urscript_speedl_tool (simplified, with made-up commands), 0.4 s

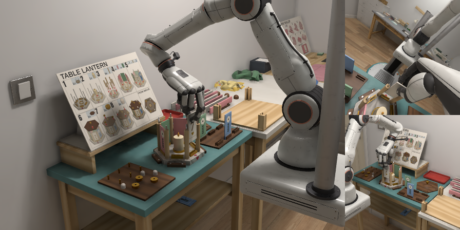R 54 541 1409, 5 100 -3, 79 -6 -60, 0, tips 21 56 176, 34 76 178, 9 77 177, -14 61 80, -31 59 75. Base. Camera 720, -1 35 94, 100 3 0

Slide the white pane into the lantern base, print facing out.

speedl(in_tool([0.001, -0.006, 0.108, 0.00, 0.00, 0.00]), a=5)
rq_move(255)
set_thumb([0.000, 0.000, 0.000])
set_index([0.000, 0.000, 0.000])
set_middle([0.000, 0.000, 0.000])
set_ring([0.000, 0.000, 0.000])
set_little([0.000, 0.000, 0.000])
set_base([0.000, 0.000, 0.000])
